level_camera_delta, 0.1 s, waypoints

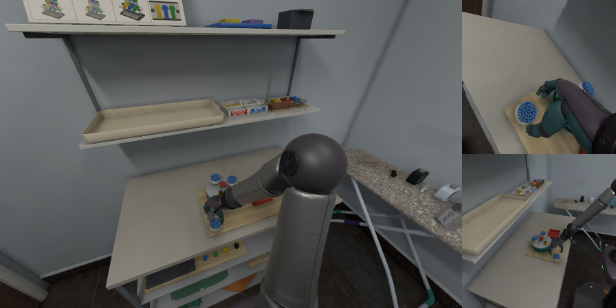R -73 659 459, 0 100 -1, -74 1 67, 69, tips 15 5 124, 24 88 125, 6 89 125, -10 40 66, -21 39 59. Base. Camera 740, 0 57 82, 100 0 0

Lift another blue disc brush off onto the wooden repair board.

R497443563500523500499t500499500i500500500m500500500r500500500l500500499 B499500500
